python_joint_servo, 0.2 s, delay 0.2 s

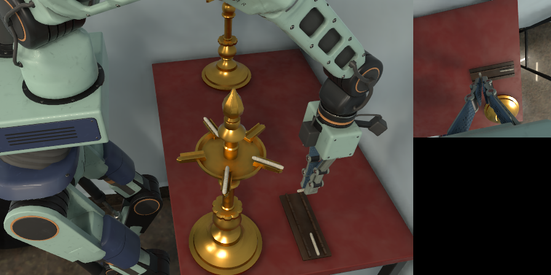R joints 51 57 42 100 -52 49 14, 486 -180 813, -6 -1 -100, 7 -100 1, 5. Torso joints 374. Base. Camera 193 -650 1466, 12 69 -71, 99 -17 0
arm.servo_j([0.898, 0.989, 0.741, 1.750, -0.910, 0.851, 0.236])
arm.gripper.move(0.005)
torso.move(0.374)
base.move(0.000, 0.000, 0.000)

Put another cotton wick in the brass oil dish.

arm.servo_j([1.020, 0.827, 0.894, 1.801, -0.798, 0.995, 0.052])
arm.gripper.move(0.000)
